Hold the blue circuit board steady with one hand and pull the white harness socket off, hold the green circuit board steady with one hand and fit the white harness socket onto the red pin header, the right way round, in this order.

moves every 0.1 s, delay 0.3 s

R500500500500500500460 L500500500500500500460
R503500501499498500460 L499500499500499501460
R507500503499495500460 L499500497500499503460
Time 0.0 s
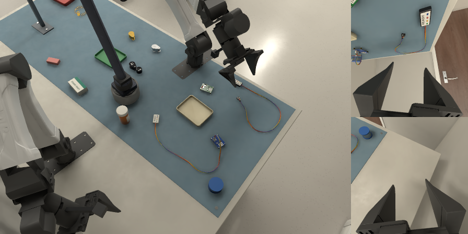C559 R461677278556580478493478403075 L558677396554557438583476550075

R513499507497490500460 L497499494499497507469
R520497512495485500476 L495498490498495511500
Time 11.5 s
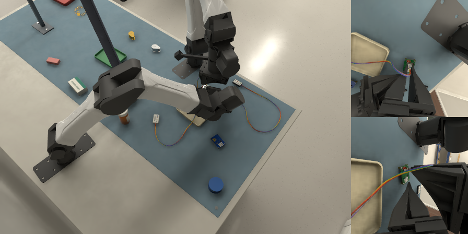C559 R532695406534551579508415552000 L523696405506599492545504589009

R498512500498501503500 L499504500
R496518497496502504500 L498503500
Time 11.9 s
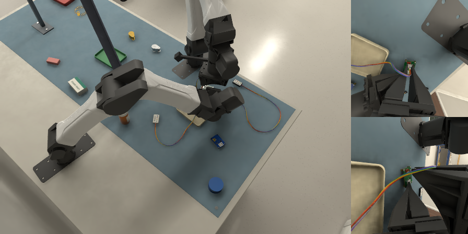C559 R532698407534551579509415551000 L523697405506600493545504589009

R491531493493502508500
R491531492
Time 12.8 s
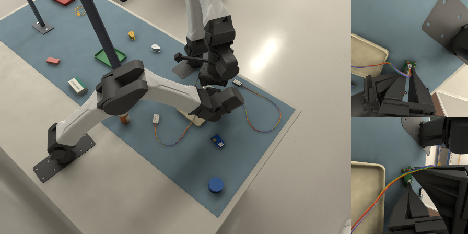C559 R532698407533552579509415552000 L523698405506600493545504589009

R498492496500504495500 L501497498
R501491496499507492500
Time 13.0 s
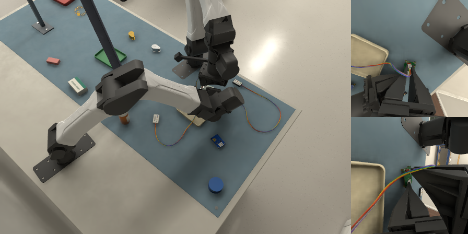C559 R533697407534551579508415551000 L523698405505600493544504590009

R502490496499509490500
R502491496499510490500 L500498500501500501500
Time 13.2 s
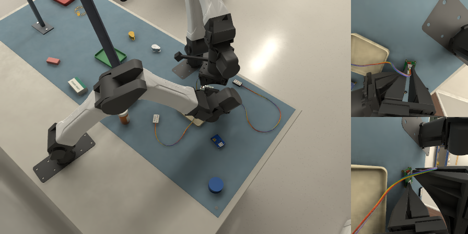C559 R532697406536550579508414550000 L523697405506599492544505590009

R501493499499509491500 L500499500
R500495502498508493500 L501500500501500502500
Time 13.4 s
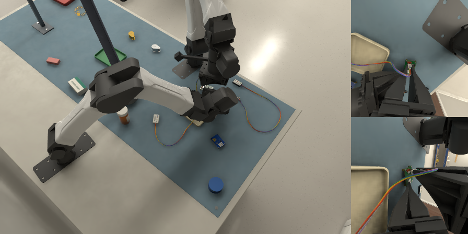C559 R532696406543549576506414551000 L523697404506599491544505590009

R501496503497506495500 L501500499502500504500
R501497503497505496500 L501500499503501505500
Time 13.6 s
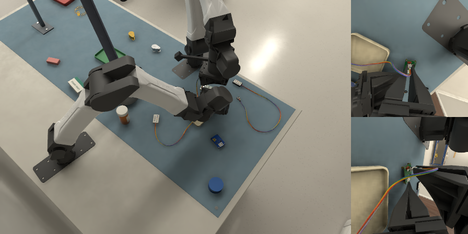C559 R532695405551546573504414552000 L523697404505600492544505590009

R501500502 L500500499502501505500
R499506501499502500500 L501500500502500505500
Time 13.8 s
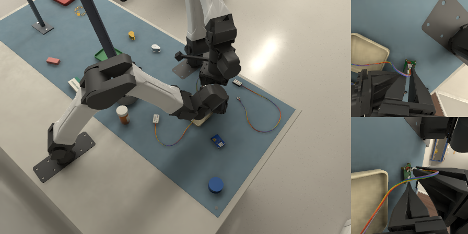C559 R532695405556545569503415553000 L523697405504600493544505590009

R495520497497501505500 L500501500502500504500
R490534494494501510500 L500501500502500503500
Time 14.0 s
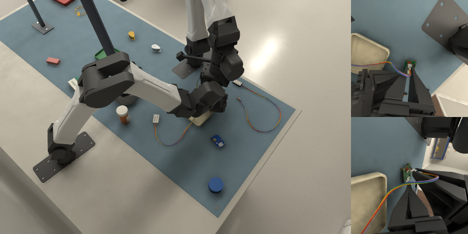C559 R532695406559546567503416555000 L523697404500600495545504589009

R489535495494501510500
R489534493
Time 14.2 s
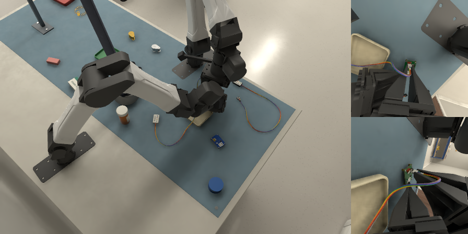C559 R532696405559547566504417555000 L523697405497600496544505590009

hold
hold
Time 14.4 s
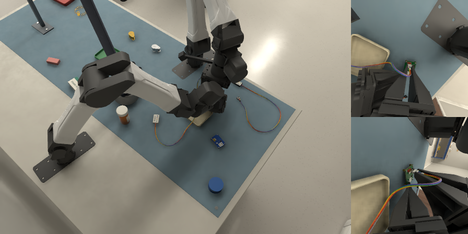C559 R532697406558548566505417556000 L523698405495600498544504590009

R489535494
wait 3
L500500498
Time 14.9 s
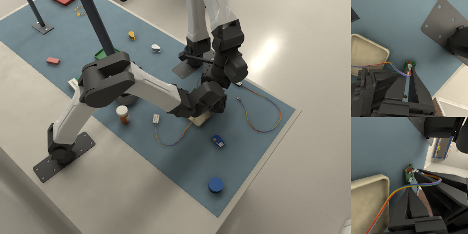C559 R532697406558548566505417556000 L523698405495600498544504590009

L501501497500500501500
L501501497
L501501497500500501500
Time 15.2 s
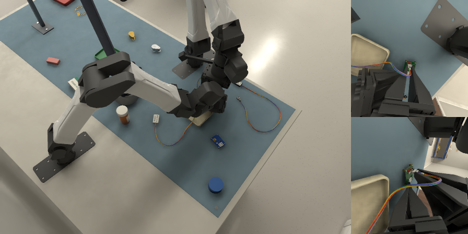C559 R532697406558547566505417555000 L523698405495600498544504590009

L501501497
hold
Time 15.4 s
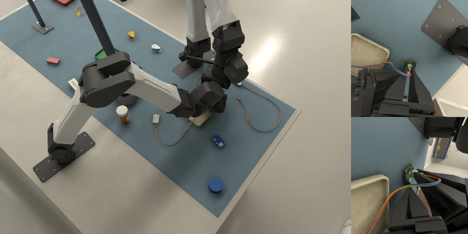C559 R532697406558547566505417555000 L523698404495600498544504590009

L500501498500500501500
hold
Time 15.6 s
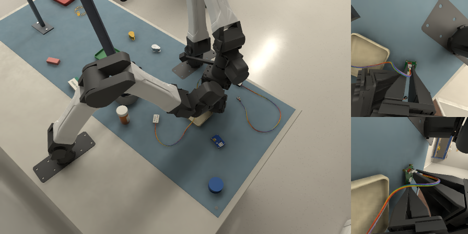C559 R532697406558547566505417555000 L523698404494600498544504590009

L500502499501500500500
hold
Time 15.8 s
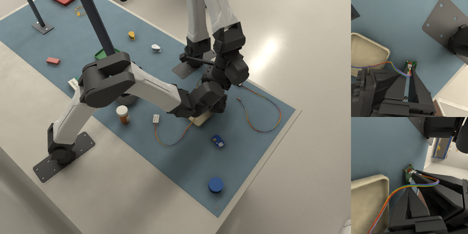C559 R532697406558547566505417555000 L523699404494600499544504590009

L501501499
hold
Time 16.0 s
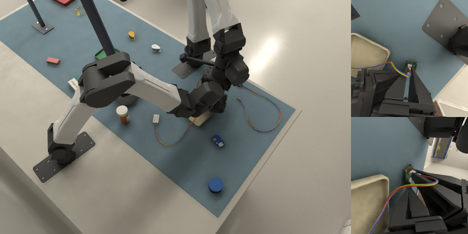C559 R532697406558547566505417555000 L523699404494600499544504590009

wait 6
L500500500501500500500
hold
L499500501
hold
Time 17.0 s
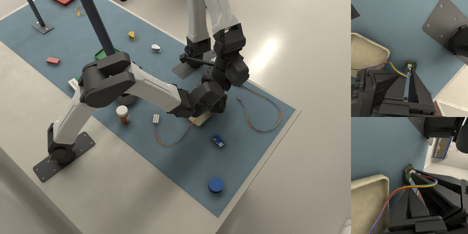C559 R532697406558547566505417555000 L523699404494600500544503590009

L500500500500500500500
hold
hold
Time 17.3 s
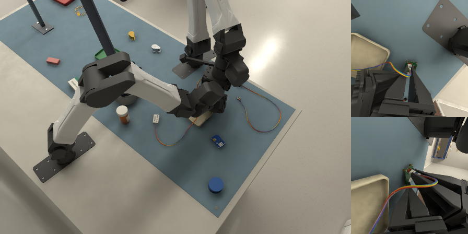C559 R532697406558547566505417555000 L523699404493600500544503590009

hold
L500500501
L499501501501500501500
L499501501
L499501502
hold
L499501502501501501500
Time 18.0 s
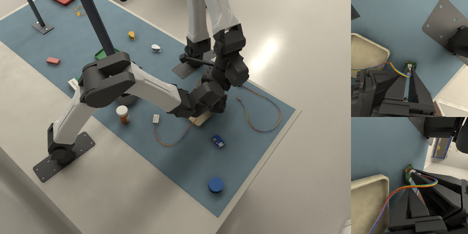C559 R532697406558547566505417555000 L523699404493600500544503590009

L499502502502501501500
L499502503
L499502503
L498502503502500501500
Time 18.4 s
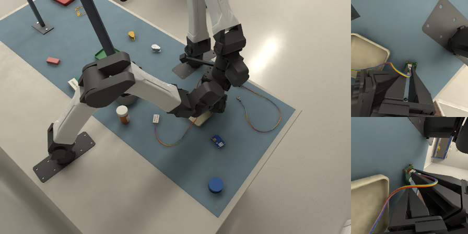C559 R532697406558547566505417555000 L523699404493600501544503590009

hold
hold
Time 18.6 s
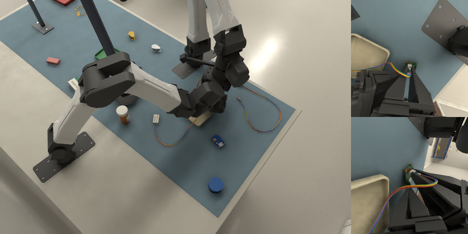C559 R532697406558547566505417555000 L523699404493600501545502589009

hold
hold
hold
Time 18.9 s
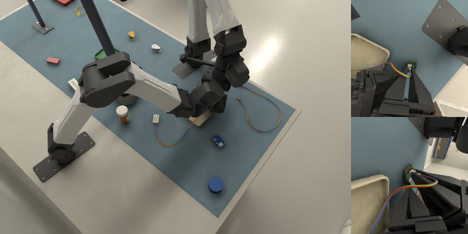C559 R532697406558547566505417555000 L523699405493600502544502590009

L499502504
hold
L499502505502500500500
L499502505503500500500
L499502506
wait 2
L499501505503500501500
hold
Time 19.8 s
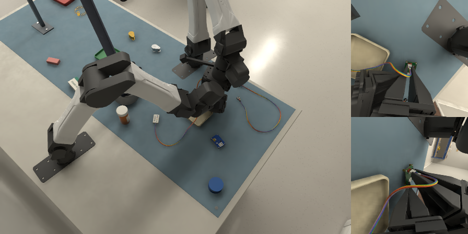C559 R532697406558547566505417555000 L523699405493600502544501590009

L498501506
L498501507
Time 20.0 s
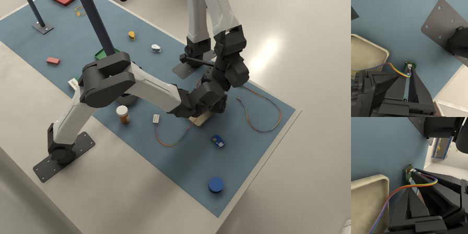C559 R532697406558547566505417555000 L523699405492600502544501590009

L499502507503500501500
L498502507
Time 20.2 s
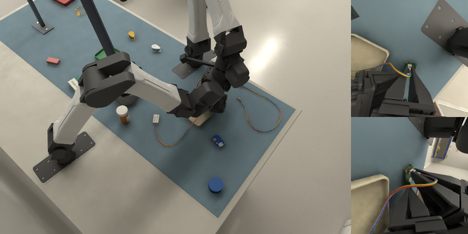C559 R532697406558547566505417555000 L523699405492600503544501590009

hold
hold
hold
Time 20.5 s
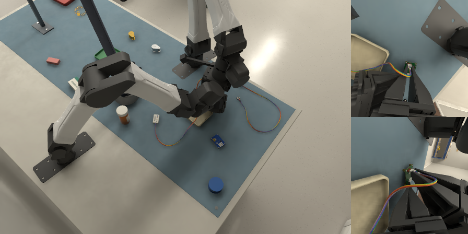C559 R532697406558547566505417555000 L523699405492600503544501590009

hold
R486538491493502511500 L499502505501501499500
R484542490492502512500 L500502503499501498500
R482546489492502513500 L502503501497500497500
R480549487491502514500 L503504501497500496500
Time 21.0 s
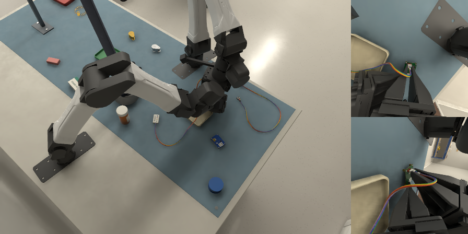C559 R532697406558547566505417555000 L523700405492600503544501590009

R479549489491502515500 L505509502499501495500
L507514505502501494500
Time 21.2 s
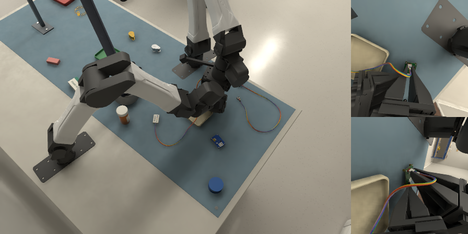C559 R532697406558548566505417556000 L523700405493600501544502590009

R480549487 L510518506504501493500
L512521508505500492500
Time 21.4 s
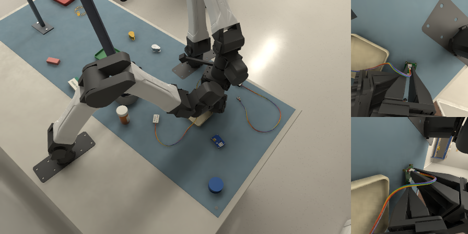C559 R532697406558547566505417555000 L523700405495600498544504590009

L512521509505500492500
hold
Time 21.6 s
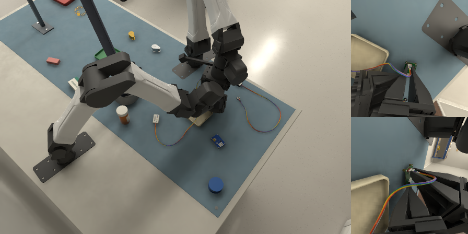C559 R532697406558547566505417555000 L523700405496600498545503589009

L511518508504500493500
L509516506504500494500
L506512505503500496500
L504508504502500498500
L501506503501500499500
L500504501
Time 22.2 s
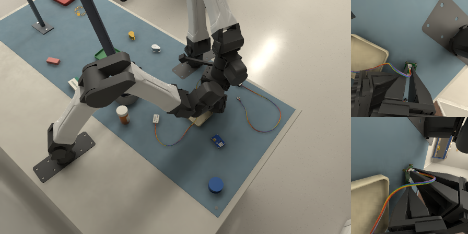C559 R532697406558547566505417555000 L523700405495600499545503589009

L500503502501500499500
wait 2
R478553486490502516500 L500503501501500500500
R476557485489502517500 L500502501
R475557486489502517500 L499501501500500500500
L499501500
hold
L499501500
hold
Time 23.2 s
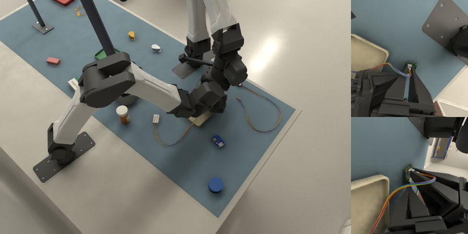C559 R532697405558547566505417555000 L523700405495600499545504589009

L499501500500499501500
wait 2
R478552486490502515500
R480546488491502514500 L498501500501500500510
R483541490492502512500 L499501500500500500509
R486535490493502510500 L500500499
R487533491494502509500
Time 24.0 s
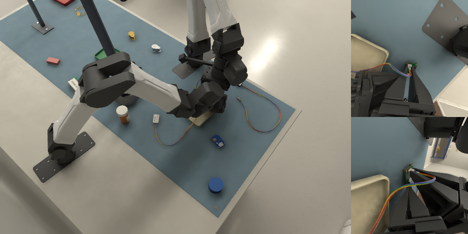C559 R532697406558547566505417555000 L523700405495600499544504590009

R488532492 L500499499499500500500
R488531493494501509500 L502496499
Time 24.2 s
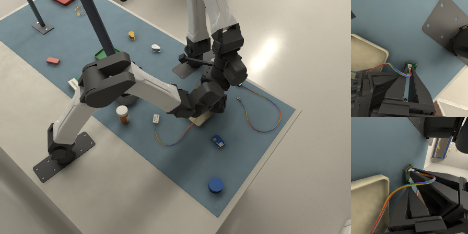C559 R532697406558547566504417555000 L523700405495600499544503590009

R489530493 L503494499500500500500
R489526495494501508500 L504490499
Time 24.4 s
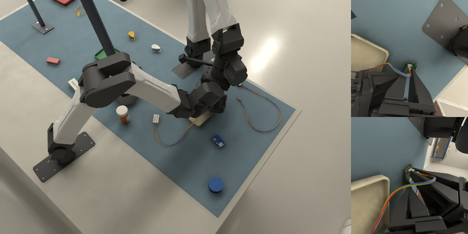C559 R532696406559546566504416555000 L523700405495600499544503590015

R492521494495501507500 L504486498500500500508
R496510496497501503500 L506482497
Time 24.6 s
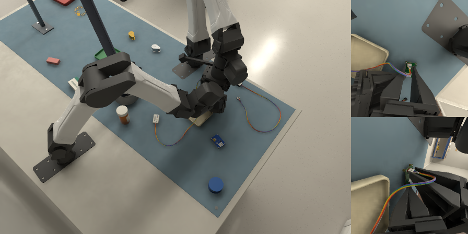C559 R532697406559546566504416555000 L523699405495600499544504590018

R499498499499500499500 L507480496
R500492496500500499500 L507478496
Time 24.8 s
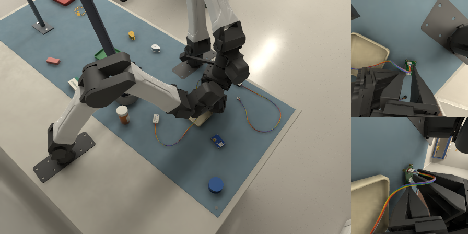C559 R532696406559546566504416555000 L524697405495600499544503590019

R496489495 L507477497500500500519
R491484489 L509477497
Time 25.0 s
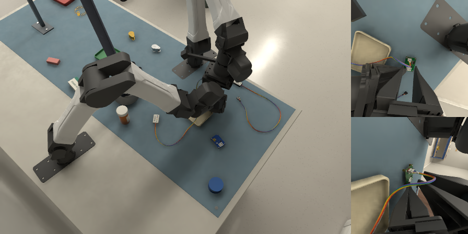C559 R532696405559546566504416555000 L525694404495600499544503590026

R488480482499500499530 L510478497
R483476473 L510478497
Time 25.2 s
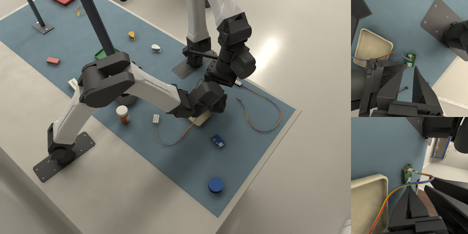C559 R532695405559546566504416554000 L526689403495600499544503590036

R478477469 L509478497
R478482473 L507482497
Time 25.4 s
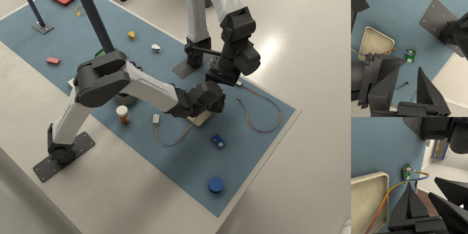C559 R530692403559546566504416555000 L528685403495600499544503590045

R482488481 L506487498
R488494489499499500500 L504492499
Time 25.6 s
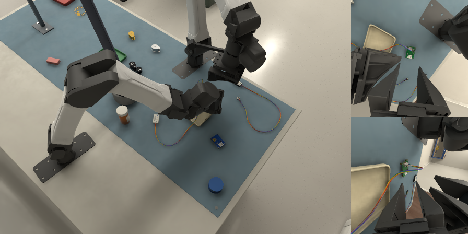C559 R527687397560546566503417555030 L530681402495600499544503590045

hold
R498498498500500500500
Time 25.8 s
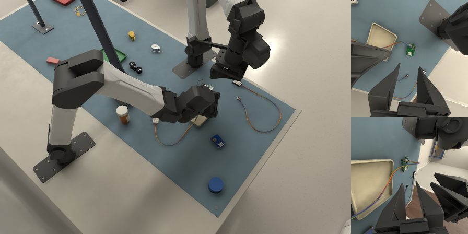C559 R523684392560546566503417555030 L532678401495600499544503590045

R499498499
L500500500
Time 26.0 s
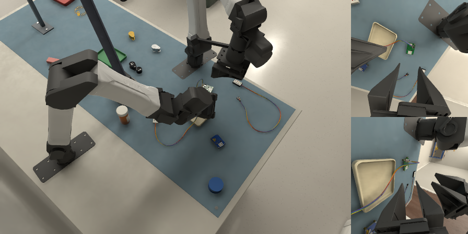C559 R521683390560546566503417556030 L532676401495600499544503590045

hold
hold
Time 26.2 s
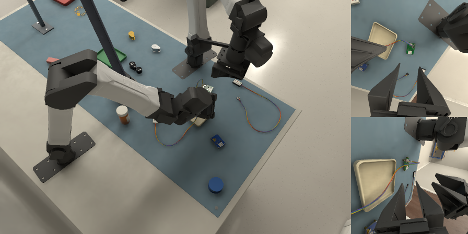C559 R521683390560546566503417556030 L532676401495600499544503590045

hold
hold
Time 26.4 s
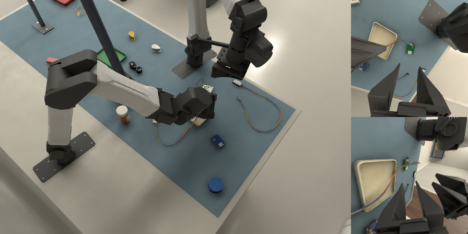C559 R521683390559546566503417556030 L532676401495600499544503590045

hold
hold
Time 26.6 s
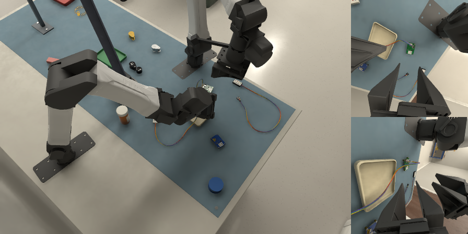C559 R521683390559546566503417556030 L532676401495600499544503590045

hold
hold
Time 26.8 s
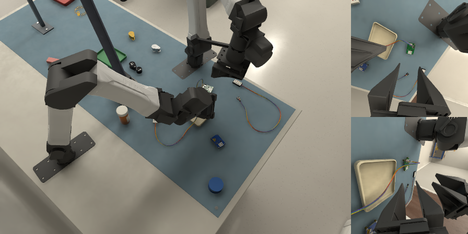C559 R521683390559546566503417556030 L532676401495600499544503590045

done
